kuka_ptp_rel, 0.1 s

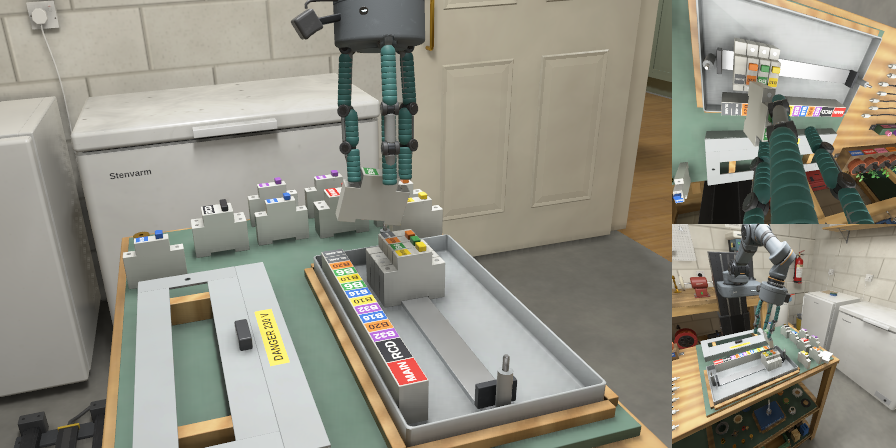R joints -1 -3 48 70 -38 80 -67, 655 -41 190, -7 -24 -97, 81 -58 8, 54. Torso joints 872. Base. Camera 438 -702 428, 21 89 -40, 97 -25 -5

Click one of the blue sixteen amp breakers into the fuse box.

PTP_REL {A1 -0.14, A2 -0.07, A3 -0.94, A4 3.72, A5 -2.55, A6 -5.53, A7 4.90}
GRIP(42.7)
